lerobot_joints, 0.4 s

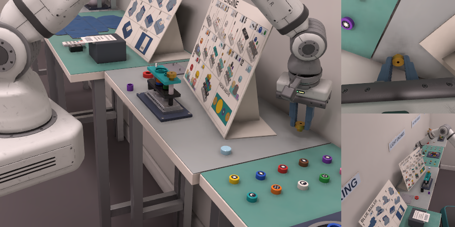R joints 35 46 89 22 38 -72, 616 -323 45, 27 9 -96, -35 94 -1, 23. Torso joints 471. Base. Camera -191 -827 481, 57 70 -42, 78 -62 2
{"j1.pos": 34.7, "j2.pos": 45.9, "j3.pos": 88.7, "j4.pos": 21.9, "j5.pos": 37.6, "j6.pos": -71.6, "grip.pos": 21, "t1.pos": 471.2, "forward.pos": 0.0, "left.pos": 0.0, "turn_left.pos": 0.0}

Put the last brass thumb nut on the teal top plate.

{"j1.pos": 40.0, "j2.pos": 36.8, "j3.pos": 99.7, "j4.pos": 26.5, "j5.pos": 44.4, "j6.pos": -102.7, "grip.pos": 17, "t1.pos": 471.2, "forward.pos": 0.0, "left.pos": 0.0, "turn_left.pos": 0.0}
